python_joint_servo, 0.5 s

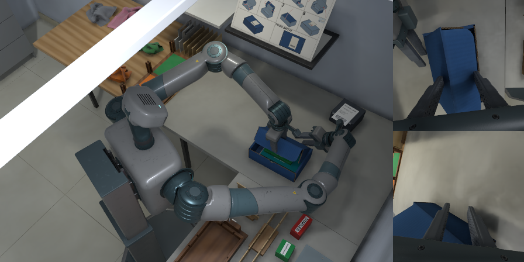R joints 71 30 -78 55 121 -73 -8, 731 -132 55, -11 71 -70, 34 -63 -70, 39. L joints 103 -4 -103 87 94 -80 18, 579 -135 172, 17 6 -98, -93 -31 -18, 66. Torso joints 693. Base. Camera -160 -777 1598, 28 52 -81, 81 -57 -8
right.servo_j([1.243, 0.519, -1.361, 0.965, 2.115, -1.283, -0.143])
right.gripper.move(0.039)
left.servo_j([1.800, -0.065, -1.802, 1.523, 1.640, -1.394, 0.317])
left.gripper.move(0.066)
torso.move(0.693)
base.move(0.000, 0.000, 0.000)

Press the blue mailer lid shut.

right.servo_j([1.231, 0.568, -1.363, 1.090, 2.101, -1.239, -0.078])
left.servo_j([1.771, -0.077, -1.859, 1.533, 1.587, -1.346, 0.358])
torso.move(0.691)
